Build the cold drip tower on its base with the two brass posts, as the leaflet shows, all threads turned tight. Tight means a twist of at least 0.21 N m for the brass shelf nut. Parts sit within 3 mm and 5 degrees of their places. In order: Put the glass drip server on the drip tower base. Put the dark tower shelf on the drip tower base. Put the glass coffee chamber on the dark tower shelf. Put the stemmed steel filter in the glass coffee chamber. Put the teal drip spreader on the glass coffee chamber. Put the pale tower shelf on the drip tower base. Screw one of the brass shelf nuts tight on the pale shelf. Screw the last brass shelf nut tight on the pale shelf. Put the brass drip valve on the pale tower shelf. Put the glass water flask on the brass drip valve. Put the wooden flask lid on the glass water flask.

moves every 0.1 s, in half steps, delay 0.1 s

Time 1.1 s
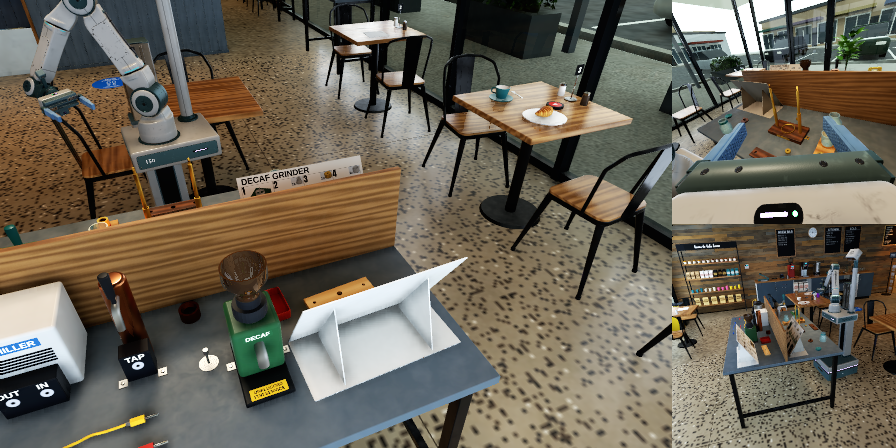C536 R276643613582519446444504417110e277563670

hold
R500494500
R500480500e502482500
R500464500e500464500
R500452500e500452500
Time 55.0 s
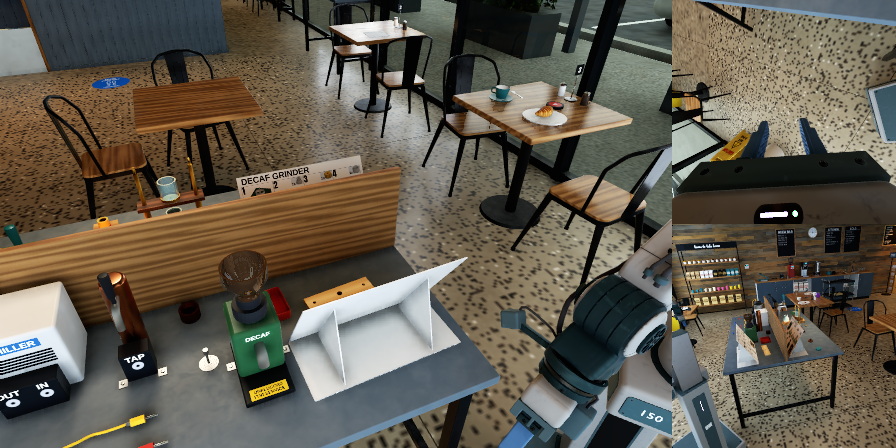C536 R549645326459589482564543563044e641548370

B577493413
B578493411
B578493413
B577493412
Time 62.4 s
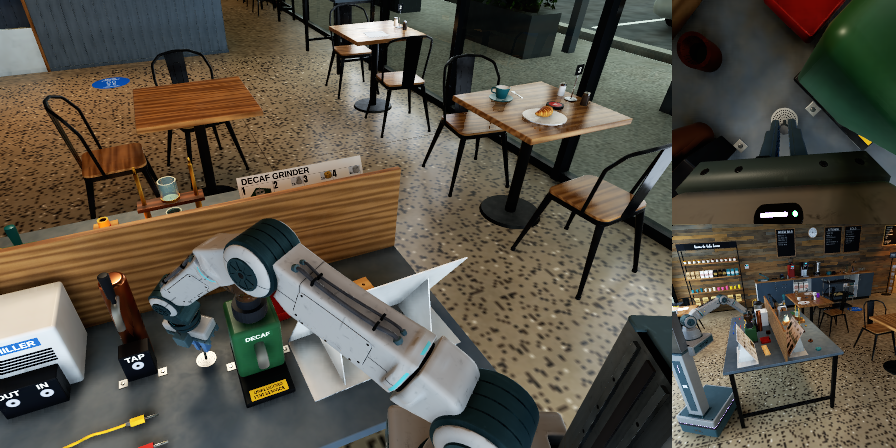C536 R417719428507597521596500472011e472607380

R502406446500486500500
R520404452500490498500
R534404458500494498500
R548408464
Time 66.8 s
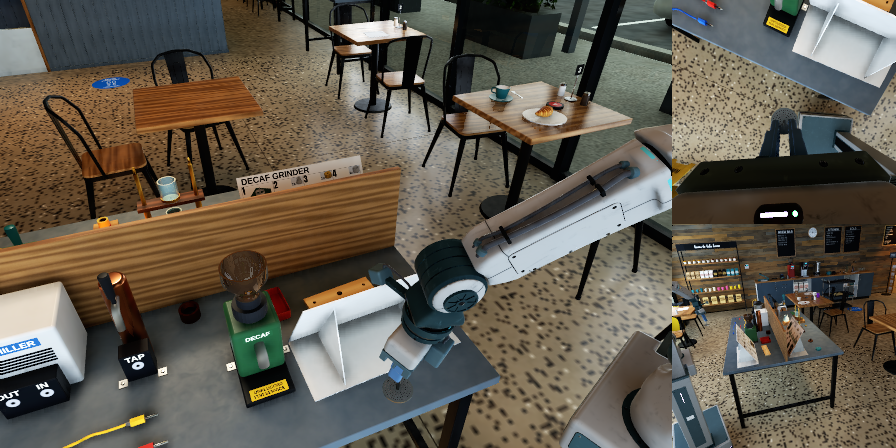C536 R527648357482598514559499581011e614548355

B422493588
B423493588
B424493585
B426494583
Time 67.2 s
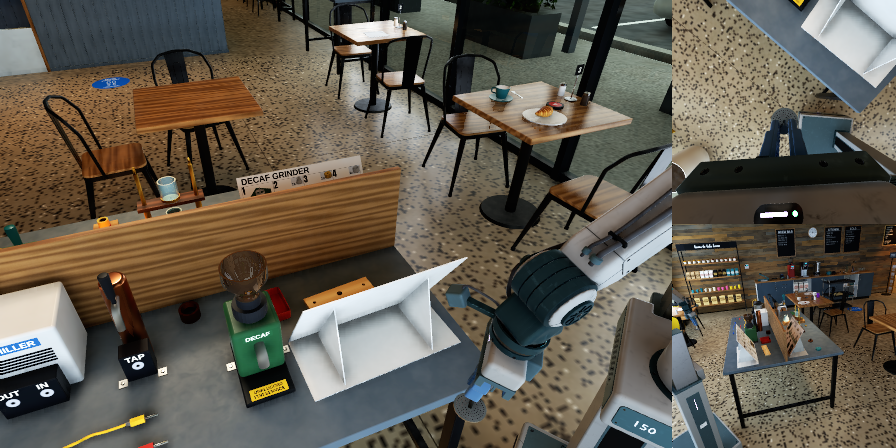C536 R553648350480597509536499593011e638548370

B428494581
B430494578
B433494576
B437495570
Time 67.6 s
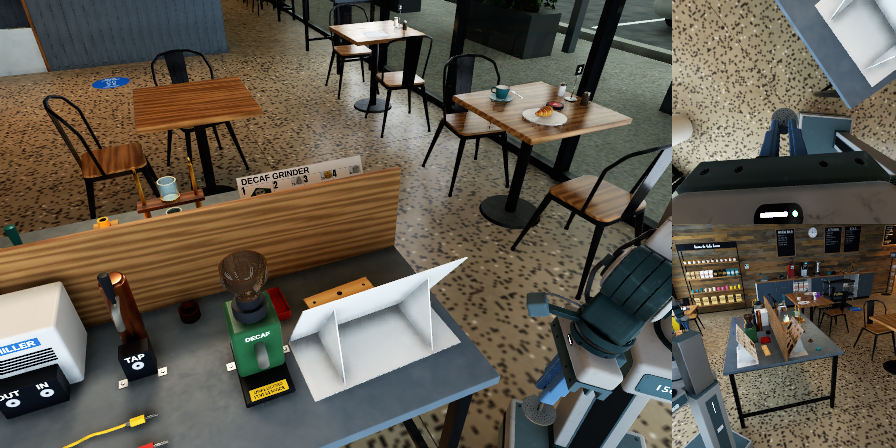C536 R579648350478598504513499599011e656548389

R498500500 B441495565
B444496560
B448496555
B453497548
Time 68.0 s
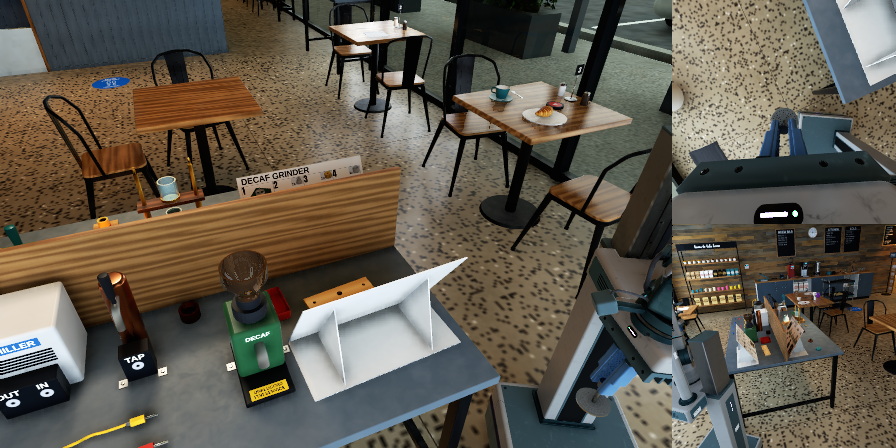C536 R600648353478598499492499600011e668548408

R498500500 B458498543
B464498536
R498500500500502500500 B469498531
B474499525
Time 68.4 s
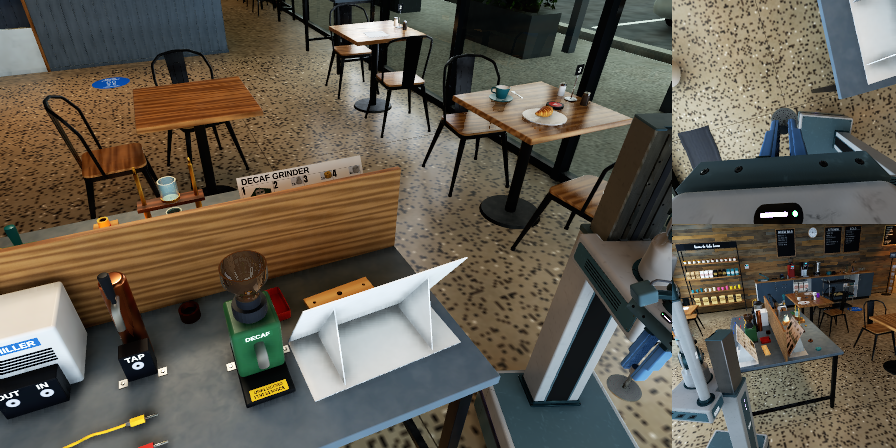C536 R614648360478598496478499598011e673548423

B479499516
R498500502 B485499510
B491500507
hold
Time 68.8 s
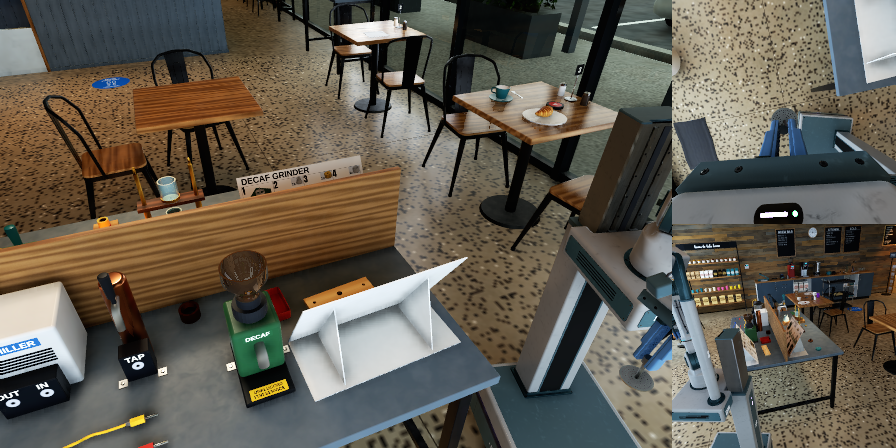C536 R620648364478597494473499596011e675548431

B497500502
B493500503
B486499505
B480499505
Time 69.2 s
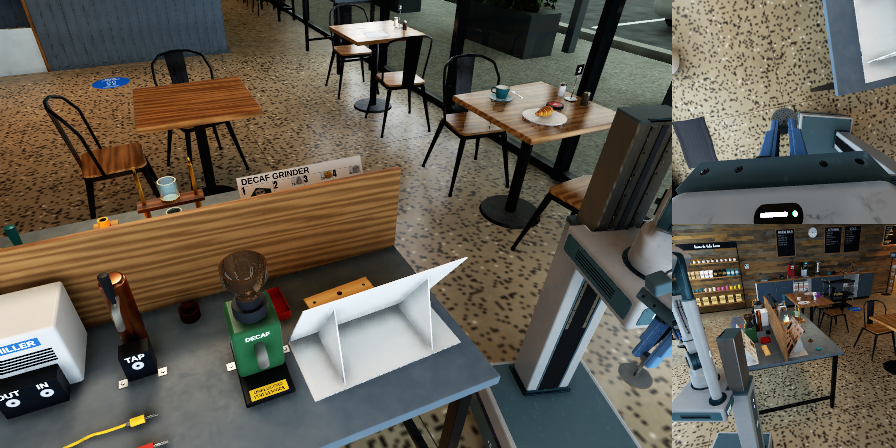C536 R620648365479598495472499596011e675548433

B475500504
R500500500 B470500502
B465500503
B459500505
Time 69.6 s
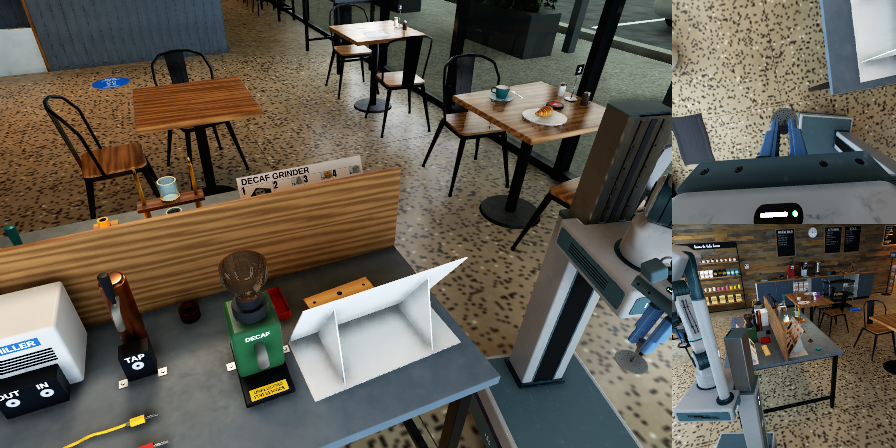C536 R622648373479597494469499595011e675548442

B454500506
B450500508
B446500510
B442500511
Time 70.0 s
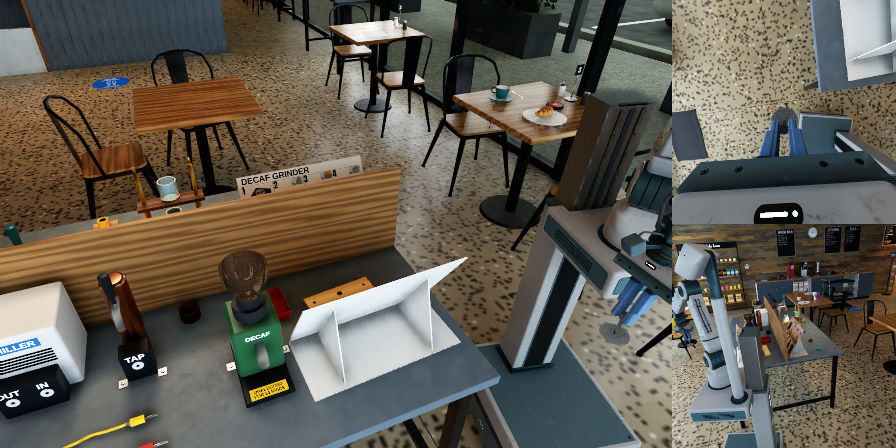C536 R622648389479597493466499594011e673548460

B437500513
B434500515
B431500517
B429500519
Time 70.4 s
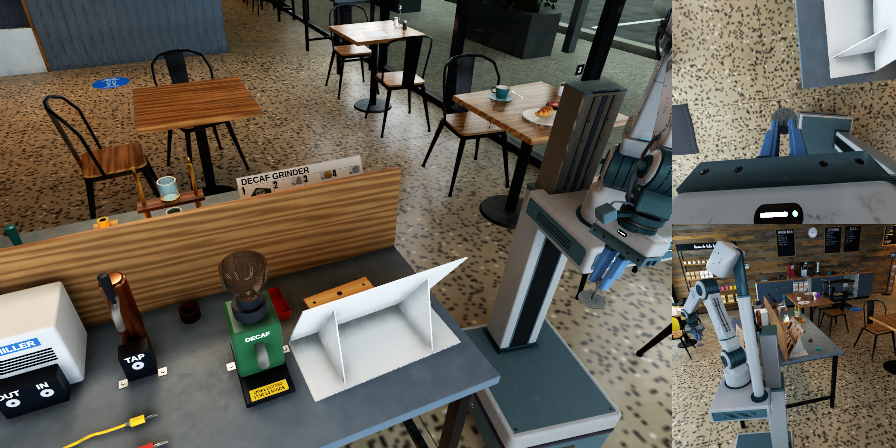C536 R622648411479597492463499593011e670548484

B427500520
B425499521
B423499522
B421499522
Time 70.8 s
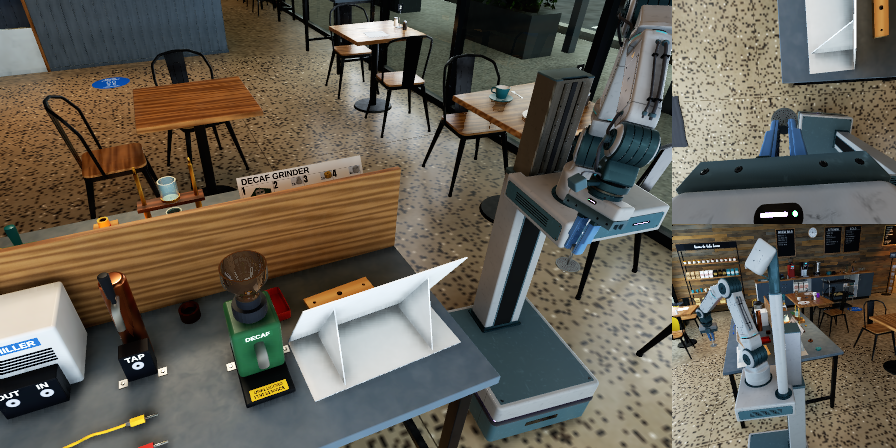C536 R621648437480597491458499591011e664548512

B421499521
B421499522
B421499523
B421499522
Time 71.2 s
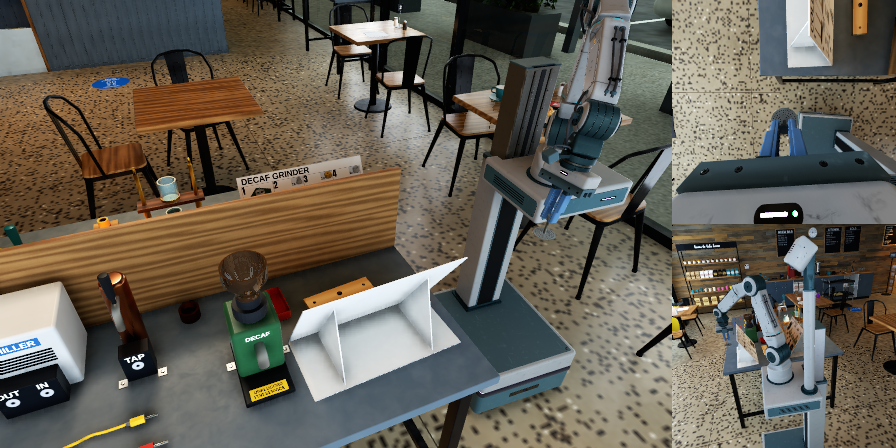C536 R618648464480597490452499588011e657548542

B422499522
B424499521
B426499521
B428498521
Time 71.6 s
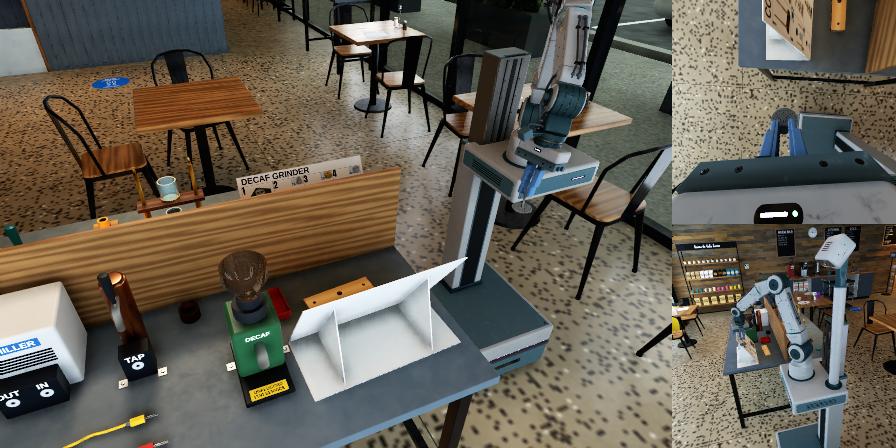C536 R614648492481597489447499585011e648548572

B430499520
B433499518
B436499515
B440499517
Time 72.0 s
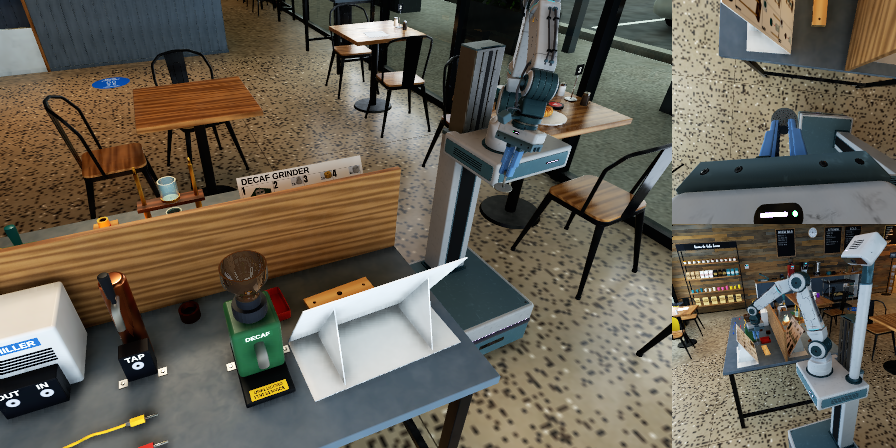C536 R609648516481597488443499582011e639548598

B443499515
B448499514
B452499513
B457499511
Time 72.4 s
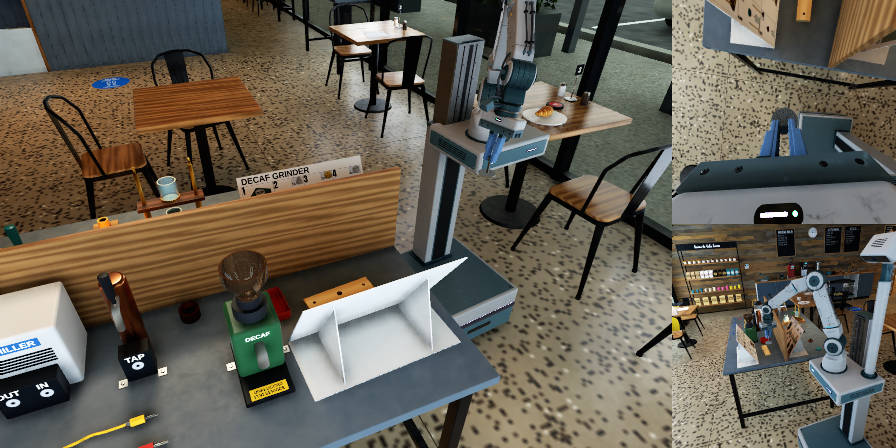C536 R604648536482597487439499579011e630548619

B462499509
B468500507
B473500506
B478500505
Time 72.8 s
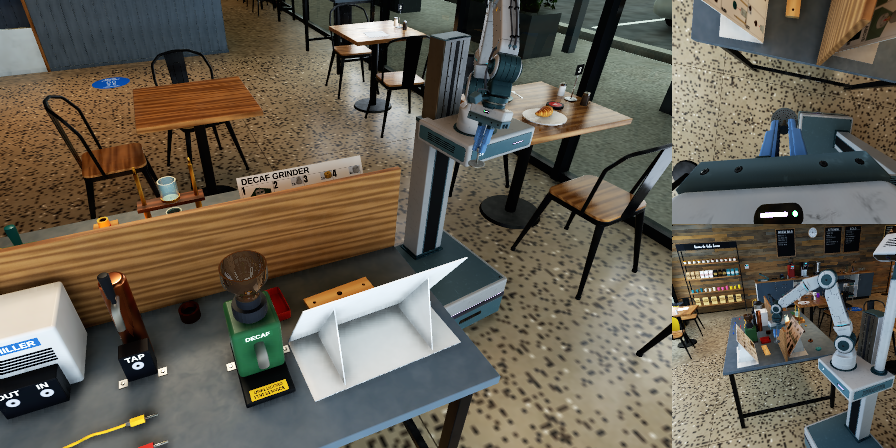C536 R600648549482597486436499577011e624548633

B483500506
B489500504
hold
B497500503
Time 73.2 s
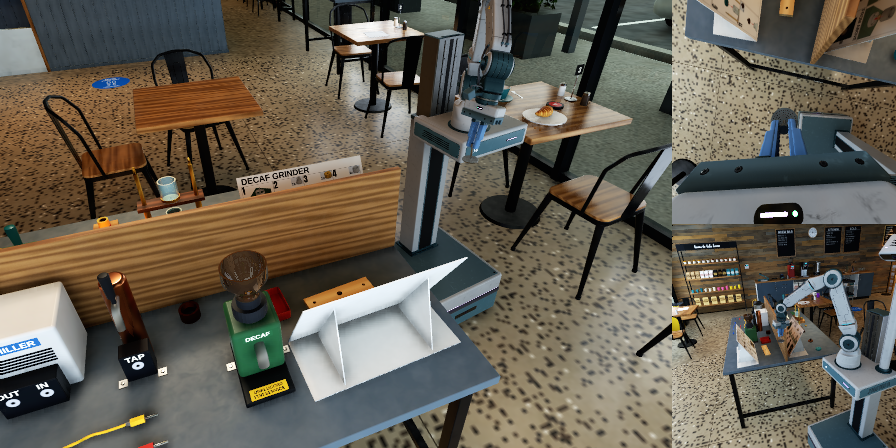C536 R598648555483597486436499576011e620548639

B495500505
B490500510
B485500514
B479499519
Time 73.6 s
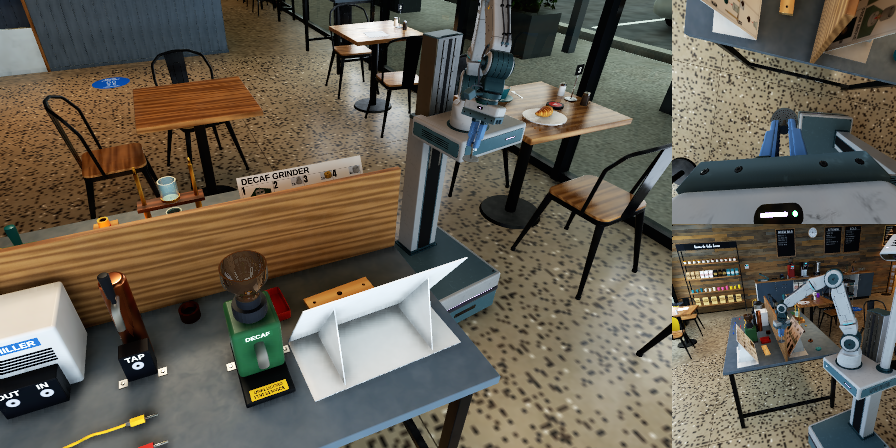C536 R598648556483598486435499576011e620548641

B474499522
B470499526
B465499528
R500500500 B461499533
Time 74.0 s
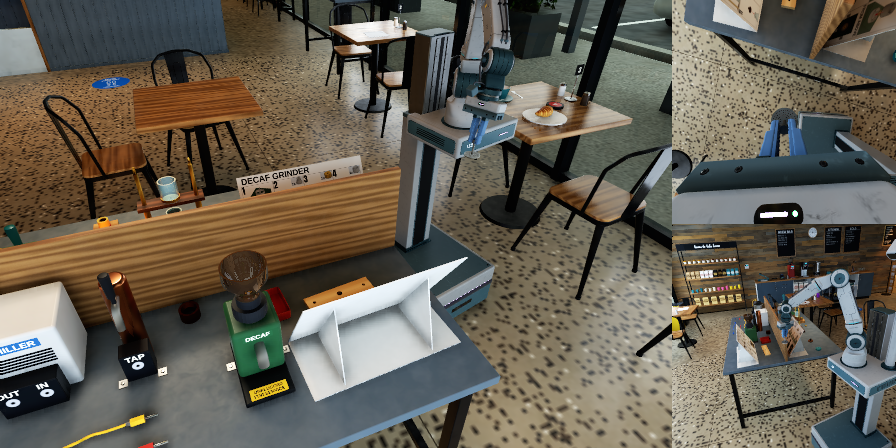C536 R601648564484597485430499571011e617548649

B456498538
B453498542
B449498545
B445498547
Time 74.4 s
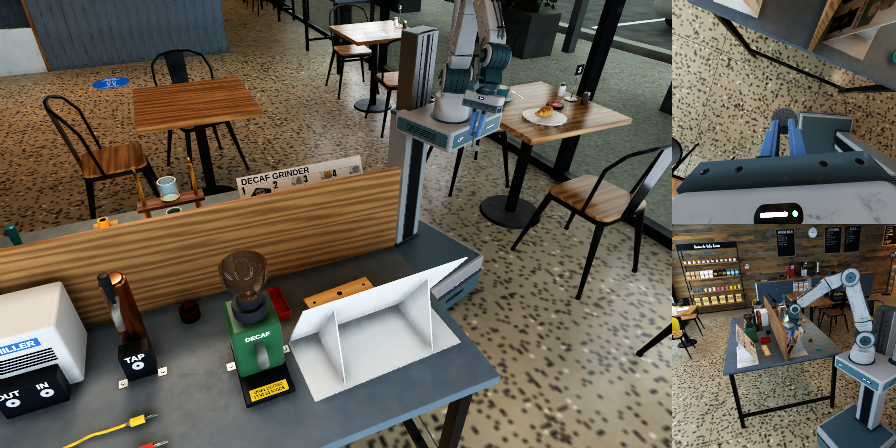C536 R604648577485597483423499563011e611548664

R500500500 B441497551
B438497555
B435496557
R500500500 B432496559
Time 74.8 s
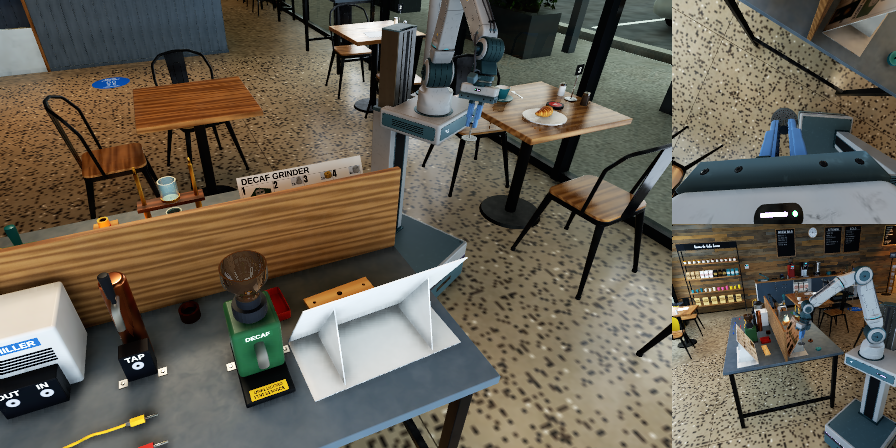C536 R606648595488597481414499552011e600548682

B430496562
B428496562
B426495565
B424495567
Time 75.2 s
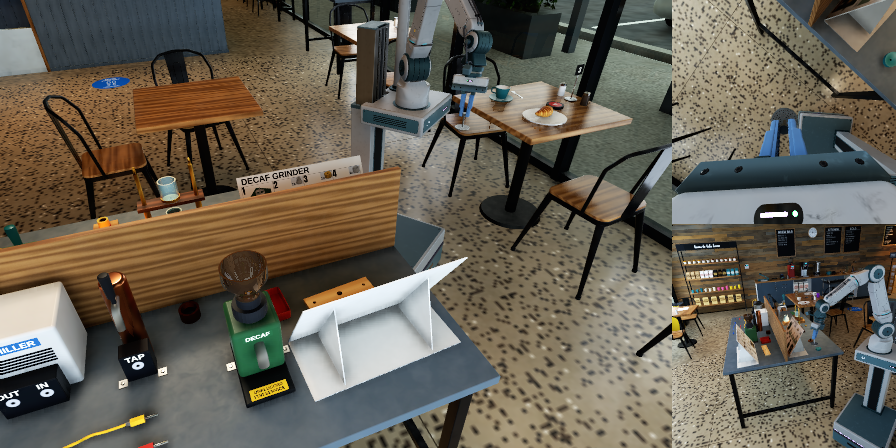C536 R605648617491597479407499536011e583548701

B422495568
B421495568
B421494569
B421494570
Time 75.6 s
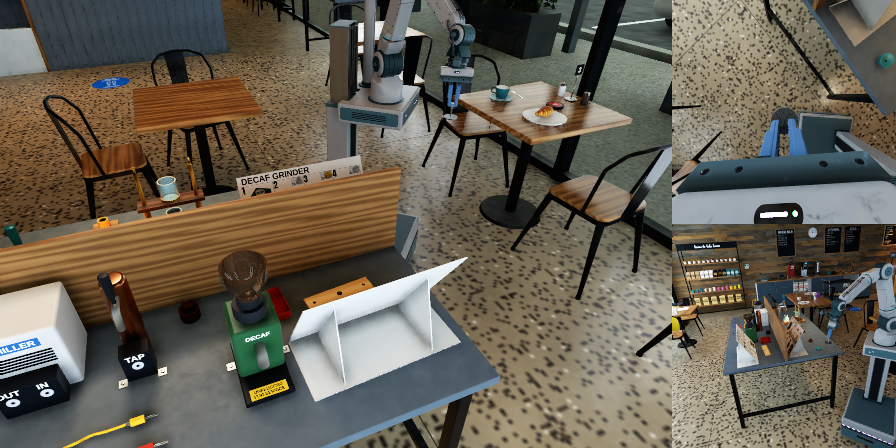C536 R599648641496597478401499517011e561548720

B420494568
B420495567
B421495567
B422494568
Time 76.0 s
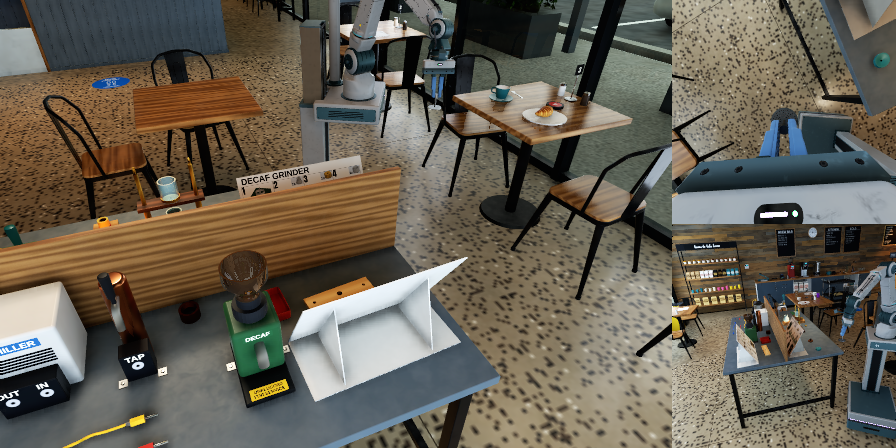C536 R587648664500597478400499497011e535548733

R502500500 B423494569
B424495566
B426495562
R500500498 B428495561
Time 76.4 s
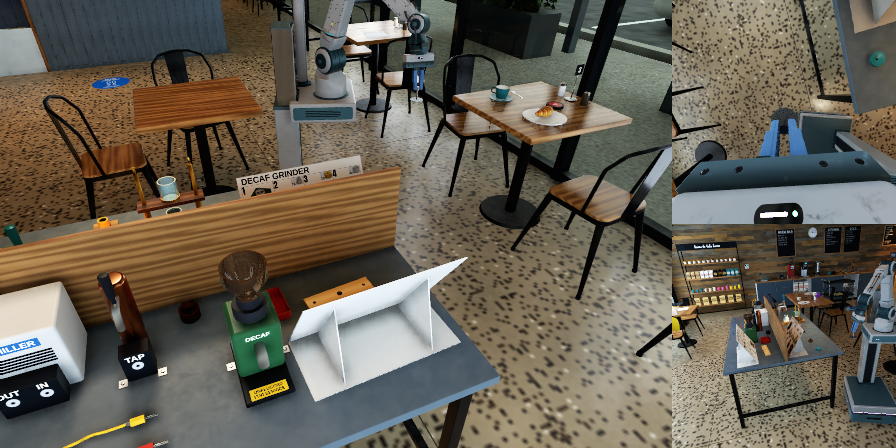C536 R573648684504597478403499477011e508548742

B431495560
B433496556
B436496552
B439497549
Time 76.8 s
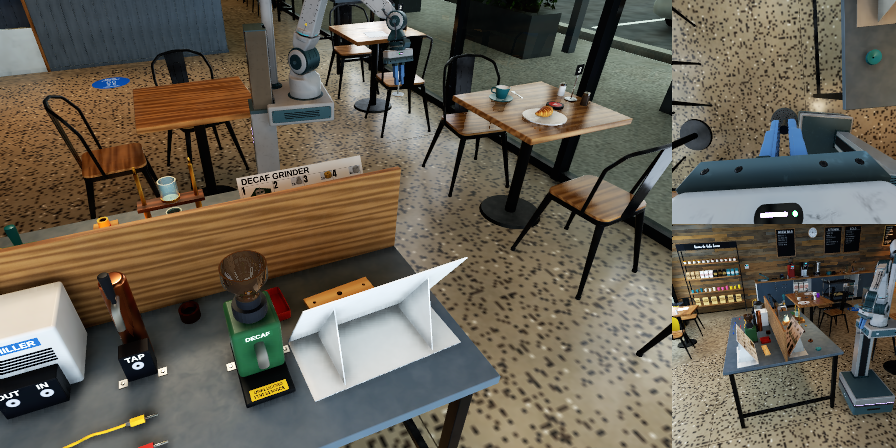C536 R556648699508597479408499460011e482548744

B442497547
B446497544
B450498542
B454498536
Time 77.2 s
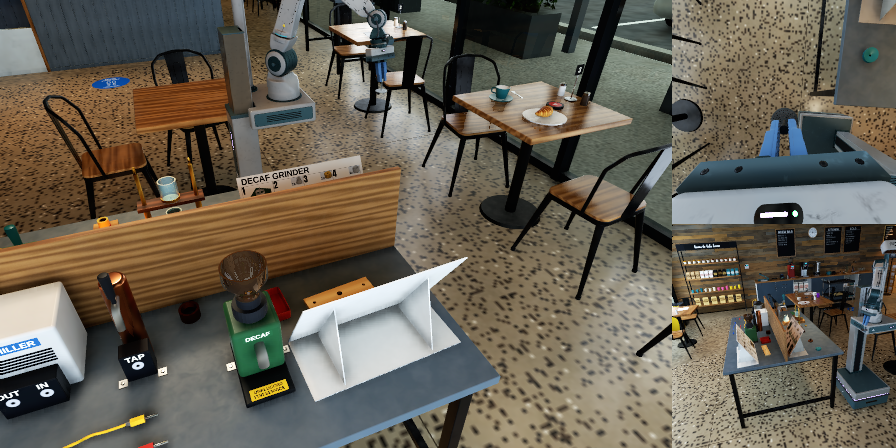C536 R540648709511597481415499447011e460548743

B458499532
R500500498 B462499530
B466499526
B471499523
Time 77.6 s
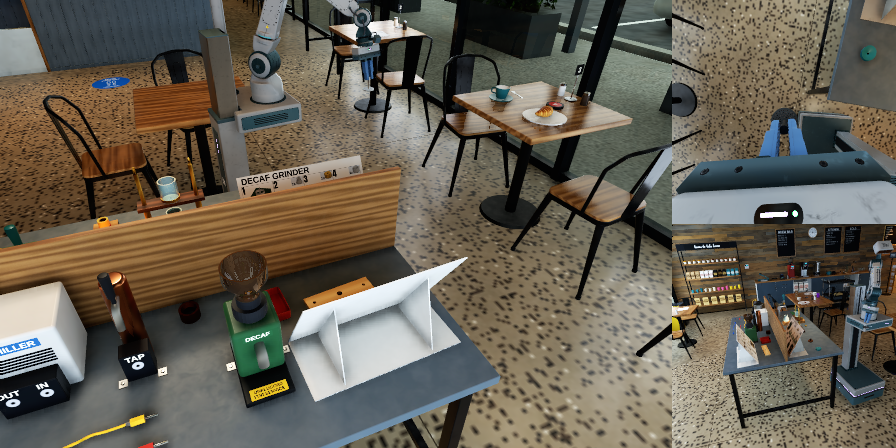C536 R528648714513597482422499438011e445548739

B476500518
R502500498 B481500513
B485500510
B490500508
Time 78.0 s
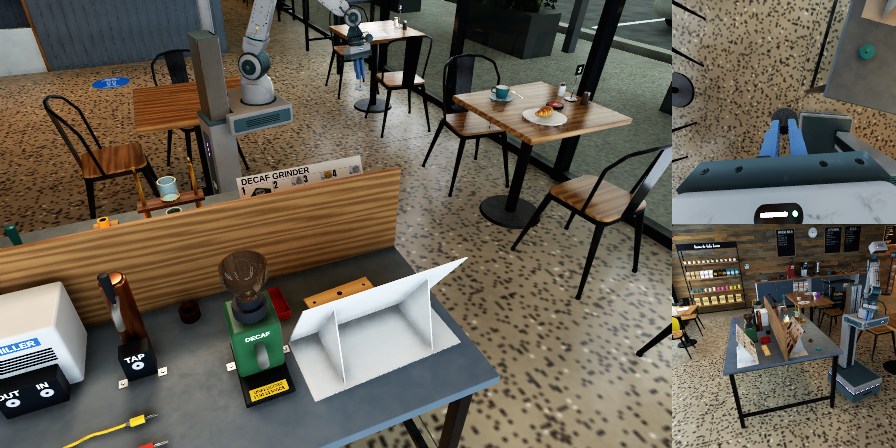C536 R520648717514597483426499433011e435548737

hold
B498500500
B497500494
B494500485
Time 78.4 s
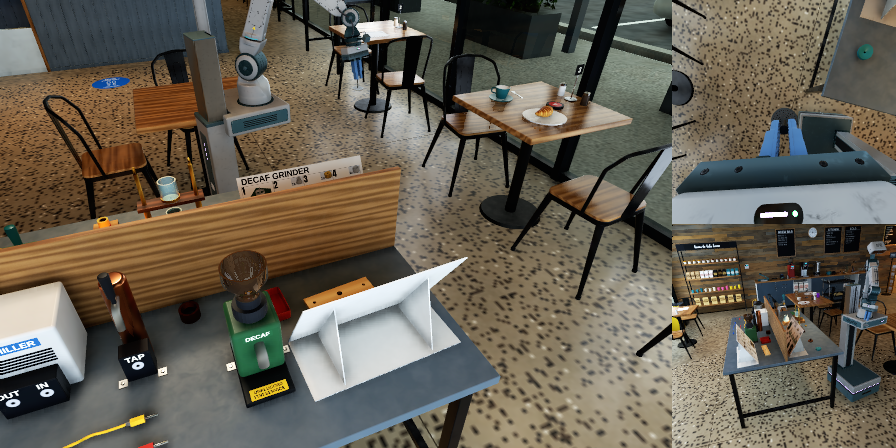C536 R518648716515597483426499433011e433548735

B490500473
B487500463
R498500498 B484501454
B481501446
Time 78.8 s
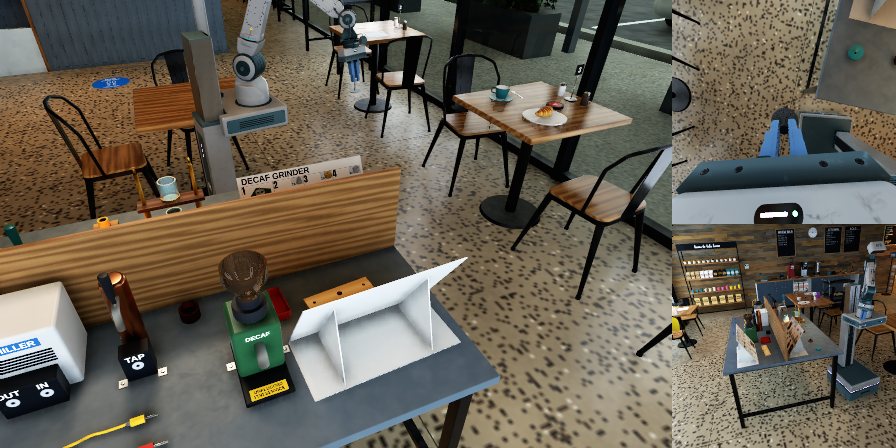C536 R514648707513597482422499437011e430548731

B478501439
B476502433
R498500498 B474502425
B472502420
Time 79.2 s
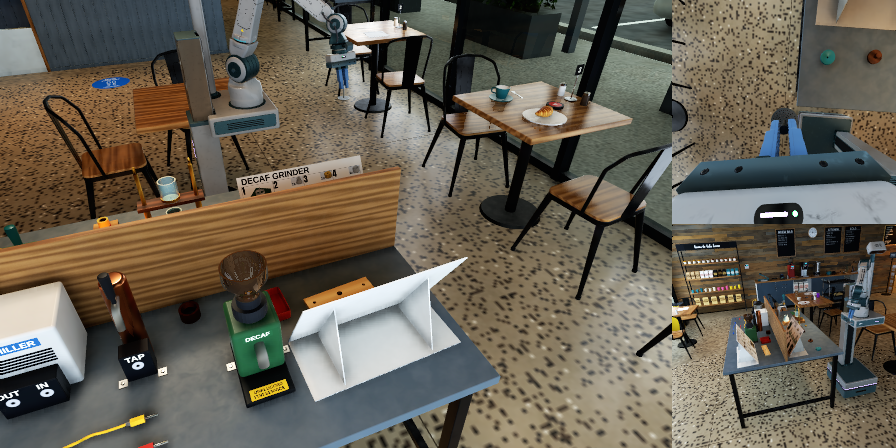C536 R501648684511597480413499450011e422548721

B470503416
R500498500 B469503412
B468503409
B467503410
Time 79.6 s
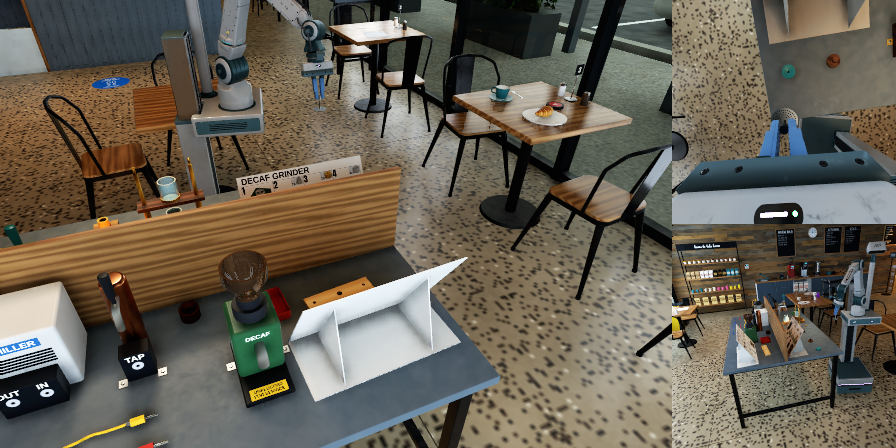C536 R476648655506598479404499471011e408548709

B467504409
B467504409
B467504411
B468504415
